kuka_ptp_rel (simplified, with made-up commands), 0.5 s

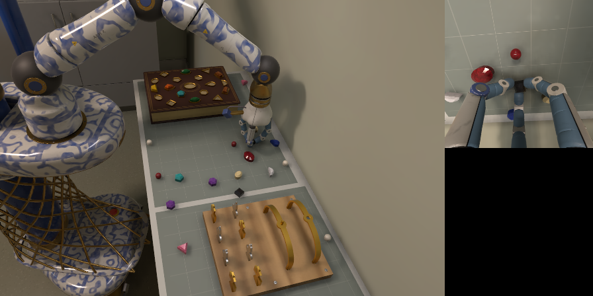R joints -21 53 -24 73 22 58 -82, 627 75 16, 0 0 -100, 24 97 0, 19, tips 0 -18 147, 16 9 147, -14 8 147. Torso joints 521. Base. Camera 545 -653 711, -1 70 -72, 99 8 7

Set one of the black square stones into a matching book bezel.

PTP_REL {A1 -2.24, A2 -6.67, A3 -0.71, A4 4.82, A5 -1.97, A6 1.56, A7 -4.83}
GRIP(3.6)
SET_torso({t1 -1.9})
